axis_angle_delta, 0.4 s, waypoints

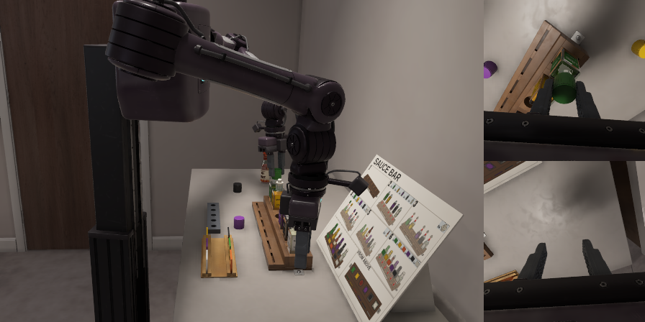R 386 -377 1057, 0 0 -100, -15 -99 0, 50. L 327 276 1008, 9 -9 -99, 75 66 1, 31. Base. Camera 336 -1091 1432, -9 96 -27, 99 10 3

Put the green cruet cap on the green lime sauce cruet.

right position: 0.0 0.0 0.0; rotation: 0.80 0.56 0.23 0.1
left position: -0.1 0.0 -0.3; rotation: 0.00 0.00 -1.00 53.9; gripper: 0.1
base: 0.0 0.0 0.0
